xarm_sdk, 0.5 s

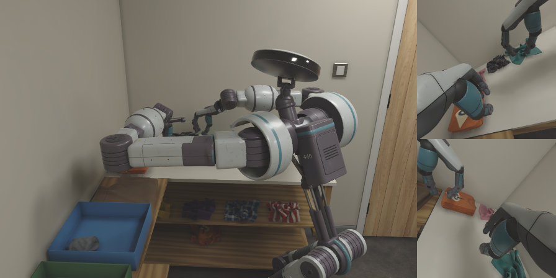R 777 -75 1005, 17 7 -98, 90 39 18, 27, tips 21 34 153, 30 81 154, 6 81 155. L 771 141 1000, 11 -7 -99, -86 49 -13, 26, tips 21 -35 153, 30 -81 154, 6 -81 154. Base. Camera -800 1062 1815, 73 -55 -41, -60 -80 0
right.set_servo_cartesian([776.6, -75.1, 1004.8, 169.5, 0.3, 113.1])
right.set_gripper_position(191)
right.move_thumb(21.4, 34.3, 153.3)
right.move_index(29.8, 81.5, 154.5)
right.move_middle(5.7, 81.3, 154.5)
left.set_servo_cartesian([771.2, 140.7, 999.6, -172.6, -0.6, -119.6])
left.set_gripper_position(183)
left.move_thumb(21.2, -35.1, 153.1)
left.move_index(29.7, -81.1, 154.5)
left.move_middle(5.7, -81.2, 154.4)
base.move(0.0, 0.0, 0.0)

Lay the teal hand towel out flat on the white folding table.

right.set_servo_cartesian([776.6, -75.3, 1004.7, 169.5, 0.3, 113.1])
right.set_gripper_position(189)
right.move_thumb(21.5, 34.3, 153.3)
right.move_index(29.8, 80.9, 154.5)
right.move_middle(5.6, 81.3, 154.6)
left.set_servo_cartesian([771.1, 140.5, 999.6, -172.5, -0.5, -119.6])
left.move_thumb(21.1, -35.1, 153.2)
left.move_index(29.8, -81.0, 154.5)
left.move_middle(5.8, -81.4, 154.4)
base.move(13.7, 63.4, -17.4)
